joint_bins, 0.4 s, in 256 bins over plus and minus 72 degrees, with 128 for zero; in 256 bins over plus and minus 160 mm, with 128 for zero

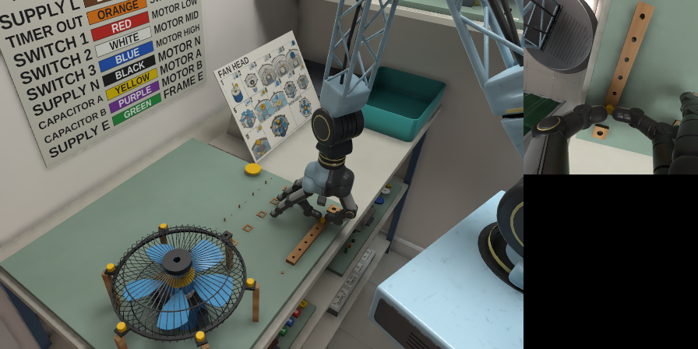R joints -2 35 -1 139 9 6 -40, 475 7 40, 0 0 -100, 85 53 0, 6, tips 0 -17 158, 30 116 164, 0 12 160, -30 118 162. Torso joints 596. Base. Camera -1 584 763, 61 -49 -63, -61 -79 2

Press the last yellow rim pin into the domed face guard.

123 117 126 129 123 138 126 0 128 130 127 128 125 130 128 126 126 128 123 131 128 128 128 128
